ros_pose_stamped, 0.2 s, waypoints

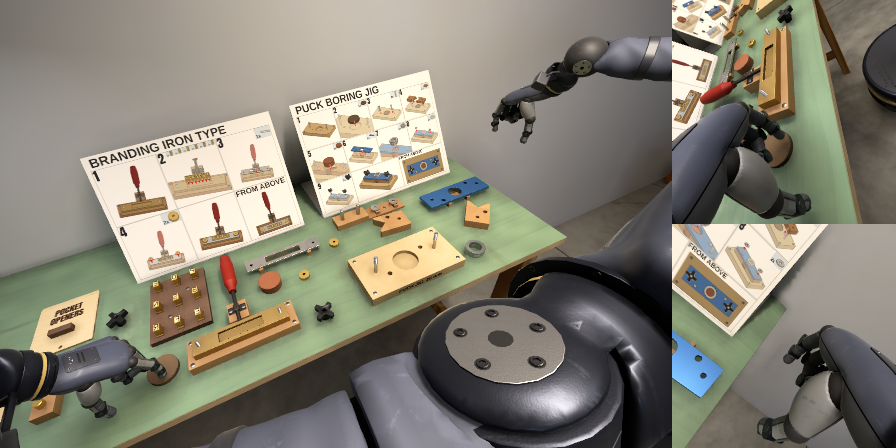R 537 -400 1032, 0 0 -100, 100 5 0, 47, tips 15 5 124, 15 89 126, 6 44 74, -10 40 66, -22 39 60. L 419 574 917, 0 0 -100, -26 96 0, 47, tips 15 -4 125, 15 -89 126, 6 -43 74, -10 -40 66, -21 -39 60. Base. Camera 45 340 1454, 68 -30 -67, -48 -88 -9
right_pose: {position: {x: 0.5366, y: -0.3999, z: 1.0324}, orientation: {x: -0.691, y: -0.723, z: 0.001, w: 0.001}}
right_gripper: {position: 0.0466}
right_thumb: {thumb_x: 0.0152, thumb_y: 0.0046, thumb_z: 0.1244}
right_index: {index_x: 0.0151, index_y: 0.0887, index_z: 0.1255}
right_middle: {middle_x: 0.0058, middle_y: 0.0438, middle_z: 0.0737}
right_ring: {ring_x: -0.0099, ring_y: 0.0402, ring_z: 0.0656}
right_little: {little_x: -0.0216, little_y: 0.0389, little_z: 0.0597}
left_pose: {position: {x: 0.4185, y: 0.5744, z: 0.9168}, orientation: {x: 0.133, y: -0.991, z: 0.001, w: 0.000}}
left_gripper: {position: 0.0467}
left_thumb: {thumb_x: 0.0153, thumb_y: -0.0045, thumb_z: 0.1246}
left_index: {index_x: 0.0151, index_y: -0.0890, index_z: 0.1258}
left_middle: {middle_x: 0.0061, middle_y: -0.0432, middle_z: 0.0741}
left_ring: {ring_x: -0.0097, ring_y: -0.0400, ring_z: 0.0658}
left_little: {little_x: -0.0209, little_y: -0.0390, little_z: 0.0596}
base: {forward: 0.0000, left: 0.0000, turn_left: 0.000}

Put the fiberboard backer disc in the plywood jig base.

right_pose: {position: {x: 0.5365, y: -0.3998, z: 1.0330}, orientation: {x: -0.691, y: -0.723, z: 0.001, w: 0.001}}
right_gripper: {position: 0.0464}
right_thumb: {thumb_x: 0.0144, thumb_y: 0.0045, thumb_z: 0.1247}
right_index: {index_x: 0.0152, index_y: 0.0891, index_z: 0.1257}
right_middle: {middle_x: 0.0058, middle_y: 0.0438, middle_z: 0.0738}
right_ring: {ring_x: -0.0100, ring_y: 0.0402, ring_z: 0.0645}
right_little: {little_x: -0.0210, little_y: 0.0389, little_z: 0.0597}
left_pose: {position: {x: 0.4208, y: 0.5720, z: 0.9255}, orientation: {x: 0.166, y: -0.986, z: 0.001, w: 0.000}}
left_thumb: {thumb_x: 0.0153, thumb_y: -0.0046, thumb_z: 0.1246}
left_index: {index_x: 0.0152, index_y: -0.0892, index_z: 0.1258}
left_middle: {middle_x: 0.0061, middle_y: -0.0432, middle_z: 0.0740}
left_ring: {ring_x: -0.0097, ring_y: -0.0403, ring_z: 0.0657}
left_little: {little_x: -0.0206, little_y: -0.0383, little_z: 0.0599}
base: {forward: 0.0008, left: 0.0000, turn_left: 0.000}
